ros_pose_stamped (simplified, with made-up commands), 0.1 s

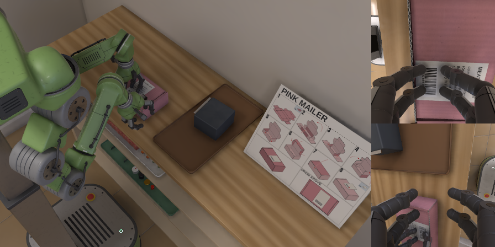R 354 -145 999, 41 1 -91, -91 -2 -41, 44, tips 18 -30 147, 18 30 147, -18 30 147, -18 -30 147. L 430 27 939, 1 0 -100, 100 3 1, 21, tips 18 18 146, 18 -18 146, -18 -19 146, -18 18 146. Base. Camera -137 -885 2110, 42 44 -80, 72 -69 0
right_pose: {position: {x: 0.3539, y: -0.1447, z: 0.9988}, orientation: {x: -0.700, y: 0.682, z: -0.146, w: 0.152}}
right_gripper: {position: 0.0441}
right_thumb: {thumb_x: 0.0185, thumb_y: -0.0300, thumb_z: 0.1468}
right_index: {index_x: 0.0184, index_y: 0.0301, index_z: 0.1467}
right_middle: {middle_x: -0.0184, middle_y: 0.0296, middle_z: 0.1466}
right_ring: {ring_x: -0.0184, ring_y: -0.0301, ring_z: 0.1468}
left_pose: {position: {x: 0.4297, y: 0.0274, z: 0.9392}, orientation: {x: 0.697, y: 0.717, z: 0.005, w: 0.004}}
left_gripper: {position: 0.0207}
left_thumb: {thumb_x: 0.0183, thumb_y: 0.0182, thumb_z: 0.1458}
left_index: {index_x: 0.0184, index_y: -0.0185, index_z: 0.1464}
left_middle: {middle_x: -0.0184, middle_y: -0.0187, middle_z: 0.1464}
left_ring: {ring_x: -0.0184, ring_y: 0.0180, ring_z: 0.1458}
base: {forward: 0.0000, left: 0.0000, turn_left: 0.000}

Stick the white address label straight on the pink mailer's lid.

right_pose: {position: {x: 0.3545, y: -0.1450, z: 0.9986}, orientation: {x: -0.700, y: 0.682, z: -0.145, w: 0.151}}
right_gripper: {position: 0.0443}
right_thumb: {thumb_x: 0.0185, thumb_y: -0.0296, thumb_z: 0.1468}
right_index: {index_x: 0.0184, index_y: 0.0302, index_z: 0.1466}
right_middle: {middle_x: -0.0184, middle_y: 0.0295, middle_z: 0.1465}
right_ring: {ring_x: -0.0184, ring_y: -0.0302, ring_z: 0.1468}
left_pose: {position: {x: 0.4286, y: 0.0272, z: 0.9449}, orientation: {x: 0.698, y: 0.716, z: 0.001, w: -0.001}}
left_gripper: {position: 0.0254}
left_thumb: {thumb_x: 0.0182, thumb_y: 0.0218, thumb_z: 0.1470}
left_index: {index_x: 0.0184, index_y: -0.0186, index_z: 0.1464}
left_middle: {middle_x: -0.0184, middle_y: -0.0186, middle_z: 0.1466}
left_ring: {ring_x: -0.0184, ring_y: 0.0230, ring_z: 0.1478}
base: {forward: 0.0001, left: -0.0001, turn_left: 0.000}
